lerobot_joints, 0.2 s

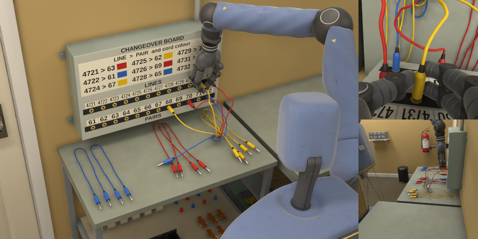R joints 123 29 -131 76 -69 29 41, 947 -315 211, 10 0 -100, -5 100 -1, 5, tips 0 -13 175, 15 13 178, -15 15 178. Torso joints 597. Base. Camera -484 616 1312, 69 -40 -60, -48 -88 3
{"j1.pos": 122.8, "j2.pos": 28.6, "j3.pos": -131.2, "j4.pos": 76.3, "j5.pos": -68.9, "j6.pos": 28.9, "j7.pos": 41.4, "grip.pos": 3, "thumb_x.pos": 0.0, "thumb_y.pos": -13.5, "thumb_z.pos": 175.2, "index_x.pos": 15.2, "index_y.pos": 13.2, "index_z.pos": 178.0, "middle_x.pos": -15.2, "middle_y.pos": 15.3, "middle_z.pos": 178.1, "t1.pos": 596.8, "forward.pos": 0.0, "left.pos": 0.0, "turn_left.pos": 0.0}

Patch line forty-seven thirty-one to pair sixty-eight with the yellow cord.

{"j1.pos": 122.5, "j2.pos": 27.9, "j3.pos": -131.3, "j4.pos": 74.7, "j5.pos": -68.9, "j6.pos": 29.3, "j7.pos": 40.8, "grip.pos": 0, "thumb_x.pos": 0.0, "thumb_y.pos": 21.5, "thumb_z.pos": 153.7, "index_x.pos": 15.2, "index_y.pos": -17.1, "index_z.pos": 161.8, "middle_x.pos": -15.2, "middle_y.pos": -15.4, "middle_z.pos": 162.6, "t1.pos": 596.9, "forward.pos": 0.1, "left.pos": 0.0, "turn_left.pos": 0.0}
